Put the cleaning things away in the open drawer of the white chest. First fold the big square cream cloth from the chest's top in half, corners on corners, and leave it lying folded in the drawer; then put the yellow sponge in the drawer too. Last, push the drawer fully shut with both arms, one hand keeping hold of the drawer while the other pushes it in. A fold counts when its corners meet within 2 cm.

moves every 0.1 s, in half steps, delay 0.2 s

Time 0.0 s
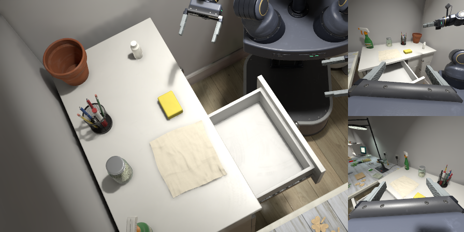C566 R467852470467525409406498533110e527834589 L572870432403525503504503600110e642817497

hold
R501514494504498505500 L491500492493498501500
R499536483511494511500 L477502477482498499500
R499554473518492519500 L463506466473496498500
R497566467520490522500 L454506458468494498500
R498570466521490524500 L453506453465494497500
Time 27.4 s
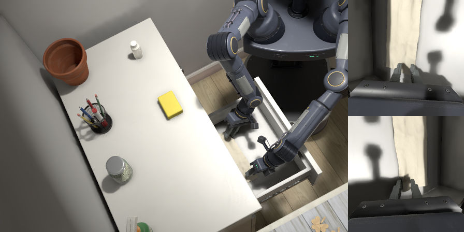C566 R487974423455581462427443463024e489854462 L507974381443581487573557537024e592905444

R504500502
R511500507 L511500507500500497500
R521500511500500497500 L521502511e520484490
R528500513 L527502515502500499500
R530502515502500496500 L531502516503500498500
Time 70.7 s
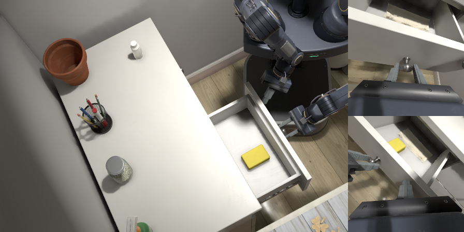C566 R524950448453572449412461525000e523835469 L541965420430570484456477587038e641873445

R415500460492500506500 L424498465
R416500462492500506500 L424498465
R416500462493500508500 L426498467
R415498460493500508500 L424498465
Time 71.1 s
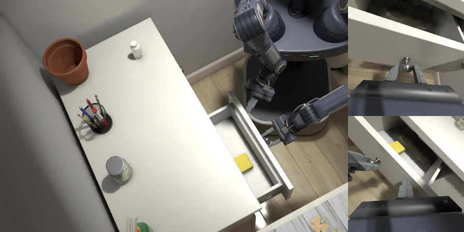C566 R506950439451567445413458526000e512836469 L524966412430570484457477587038e628880441

R416498462493500508500 L427498466
R420498464493500508500 L430498469
R428498467493502508500 L438498473
R436498471494502505500 L446498477
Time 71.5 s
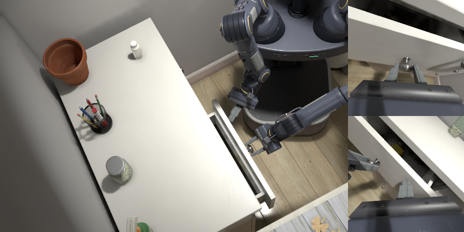C566 R489950430448562441415455527000e502837469 L506966403430570484457476587038e615891440

R443498476494502505500 L453498479
R455498482 L463498486
R467498488 L475498491
R474498490 L482498494
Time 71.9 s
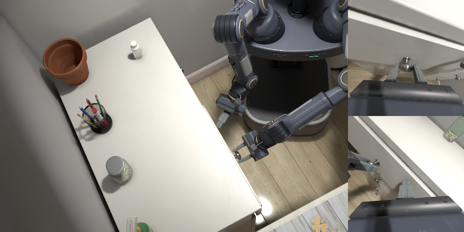C566 R477950424447558438416454529000e495839470 L494966397430570484457476587038e602899441

R475498491 L483498495
R477498493 L485498497
R479498493 L489498499
L488498497
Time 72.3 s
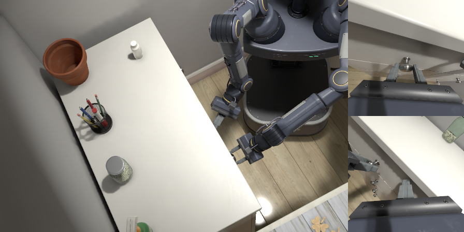C566 R473950422447558438416454529000e492840470 L490966395430570485457476587038e596902443

hold
L490498497
L488498497
hold
hold
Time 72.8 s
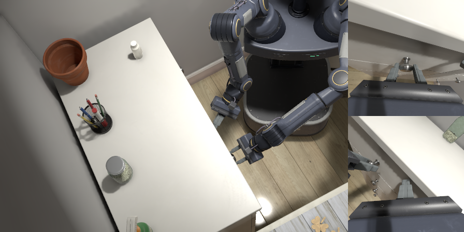C566 R473950422447558438416454528000e492840471 L490966395430570485457476587038e595903443

L498500501500500500500
hold
hold
hold
R477498493 L498500501500500500500
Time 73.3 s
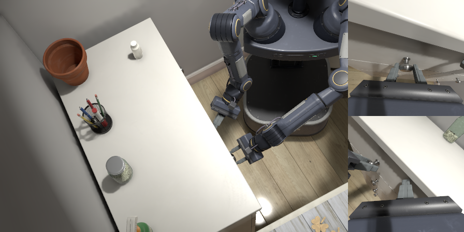C566 R473950422447559438416454528000e492839471 L490966395430570485457476587038e595903443

hold
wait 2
R481496495498504504540 L498500501500500500527
R496486508498504504540
R513474523497504502540
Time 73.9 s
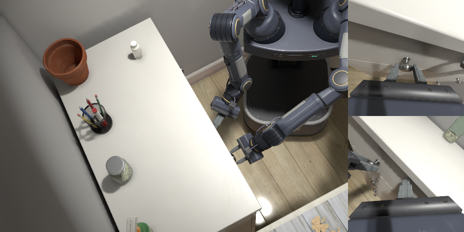C566 R473950422448559438416454528000e492839471 L490966395430570484457476587038e595903443

R536466536498502501540
R547462540500500500540 L501496502
R547458537500500500531 L513478507504500502500
R546462535 L529464510
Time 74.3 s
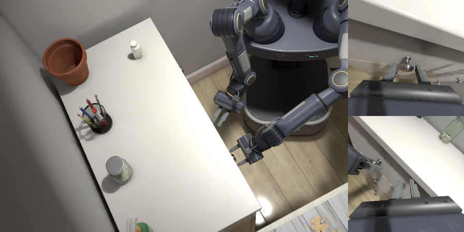C566 R477945427446557438417453529026e494836474 L490967395430570485456476587058e596903443

R539468527 L542456515
R529476520 L550454519
R514488512 L552456520
L550458519
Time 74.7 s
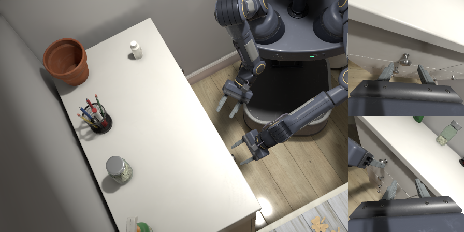C566 R486937434446558438416453529050e498829480 L497959397430570486456474586065e603897441

R501498502 L541466516
L528474513
L516484508
hold
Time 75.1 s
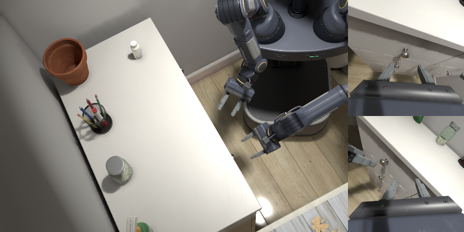C566 R487936435446558439417453529050e499827481 L507951400430570486456474586065e615887440

hold
hold
hold
hold
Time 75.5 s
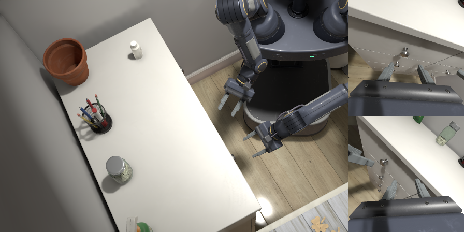C566 R487936435446558439417453529050e499827481 L508950401430570486457474586065e618885440

hold
hold
hold
hold
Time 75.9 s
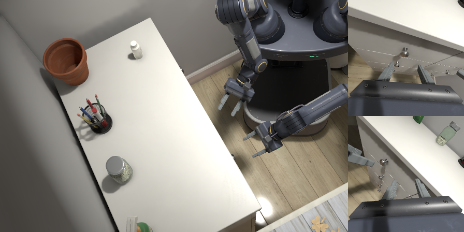C566 R487936435446558439417453529050e499827481 L508950401430570486457474586065e618885440

done
